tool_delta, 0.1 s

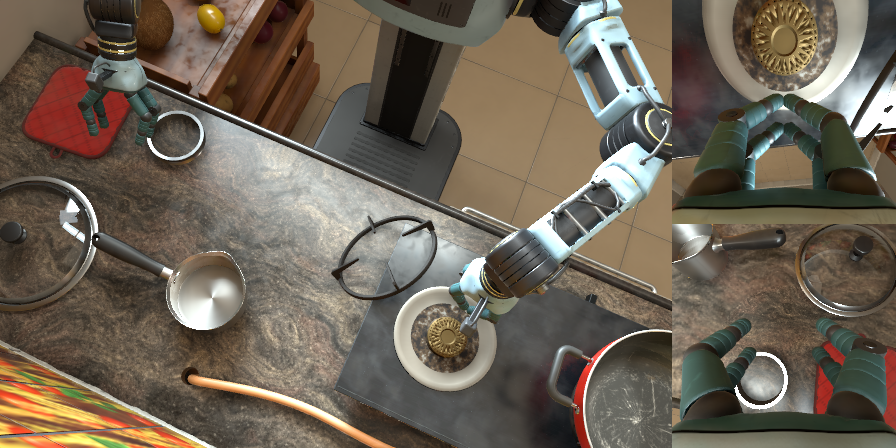R -346 899 481, -13 78 -61, -98 0 21, 66, tips 18 -42 131, 19 41 131, -19 41 131, -19 -41 131. L 261 895 183, 0 100 0, -82 0 57, 0, tips 19 6 131, 19 -8 131, -19 -7 132, -19 7 131. Camera 1041, 4 94 33, 100 -4 0

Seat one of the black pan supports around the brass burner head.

R500500500500500500499t500499500i500500500m500500500r500500500 L500500500500500500501t500488492i500521488m500524486r500478487
